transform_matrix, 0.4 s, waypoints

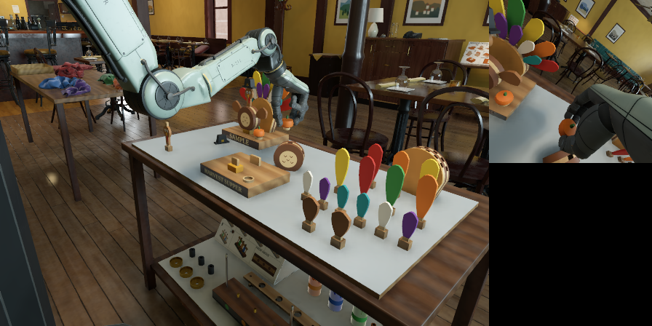R 612 367 155, 1 0 -100, 93 36 1, 34, tips 20 28 149, 30 81 150, 9 81 150, -13 51 67. Base. Camera 290 -607 420, 18 91 -38, 98 -18 1
matrix: -0.364 0.931 0.006 0.612 0.931 0.364 0.003 0.367 0.001 0.007 -1.000 0.155; gripper: 0.034; thumb: 0.020 0.028 0.149; index: 0.030 0.081 0.150; middle: 0.009 0.081 0.150; ring: -0.013 0.051 0.067
base: 0.000 0.000 0.000

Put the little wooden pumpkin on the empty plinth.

matrix: -0.462 0.887 -0.003 0.515 0.887 0.462 0.002 0.251 0.003 -0.002 -1.000 0.126; gripper: 0.019; thumb: 0.021 0.040 0.146; index: 0.030 0.075 0.149; middle: 0.007 0.073 0.147; ring: -0.013 0.051 0.068
